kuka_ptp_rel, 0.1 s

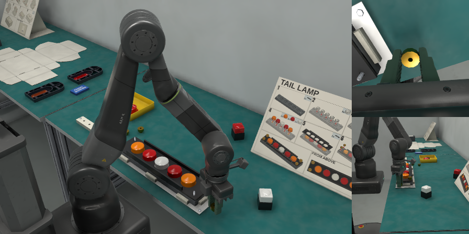R joints 37 31 112 0 37 -19, 307 -270 45, 0 0 -100, -32 -95 0, 24. Torso joints 410. Base. Camera -335 -735 902, 60 58 -55, 69 -73 -2

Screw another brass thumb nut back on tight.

PTP_REL {A1 -0.32, A2 -1.54, A3 -0.30, A4 0.08, A5 1.87, A6 -11.34}
GRIP(0.0)
